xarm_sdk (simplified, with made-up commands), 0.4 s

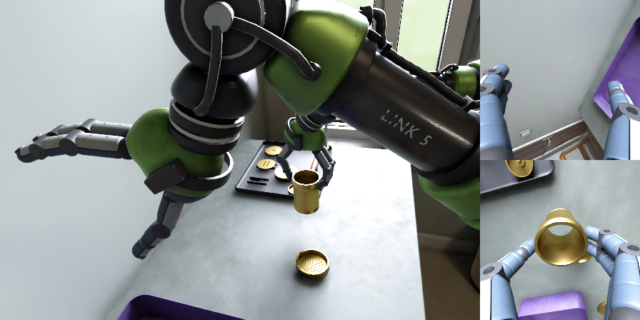R 560 -101 151, -1 -1 -100, -99 14 0, 59, tips 0 -38 145, 12 39 147, -12 38 147. L 683 342 410, 87 18 -46, -45 -9 -89, 126, tips 0 75 145, 12 -74 147, -12 -74 147. Base. Camera 429 525 598, 37 -78 -51, -93 -36 -12
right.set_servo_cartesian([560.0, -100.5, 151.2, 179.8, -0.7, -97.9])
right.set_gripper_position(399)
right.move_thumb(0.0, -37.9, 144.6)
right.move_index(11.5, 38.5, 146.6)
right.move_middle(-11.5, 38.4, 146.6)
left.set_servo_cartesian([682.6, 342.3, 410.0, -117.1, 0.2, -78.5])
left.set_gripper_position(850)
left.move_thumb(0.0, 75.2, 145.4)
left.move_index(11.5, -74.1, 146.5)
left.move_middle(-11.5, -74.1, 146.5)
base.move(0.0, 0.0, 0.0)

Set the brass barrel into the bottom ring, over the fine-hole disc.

right.set_servo_cartesian([524.1, 20.4, 128.2, 179.3, -0.3, -71.9])
right.set_gripper_position(302)
right.move_thumb(0.0, -4.3, 134.1)
right.move_index(11.5, 8.8, 139.6)
right.move_middle(-11.5, 8.6, 139.2)
left.set_servo_cartesian([682.6, 342.8, 409.8, -117.2, 0.2, -78.5])
base.move(0.1, 0.3, 0.0)
